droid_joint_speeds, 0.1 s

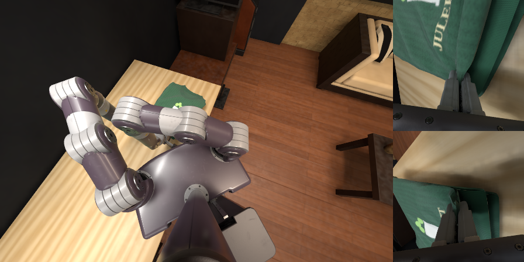R joints -58 61 9 110 114 -39 -89, 317 -23 61, 34 -53 -78, -41 66 -63, 8. L joints 3 64 6 106 115 37 -84, 496 90 61, 34 -53 -78, -41 66 -63, 8. Torso joints 787. Base. Camera -8 -23 836, 32 -15 -94, -42 -91 0

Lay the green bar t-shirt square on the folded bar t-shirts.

[-0.04, 0.02, -0.02, -0.02, 0.07, -0.01, -0.03, 0.96, 0.03, -0.05, 0.09, 0.06, 0.24, 0.05, -0.22, 0.96, 0.000, 0.000, 0.000, 0.00]
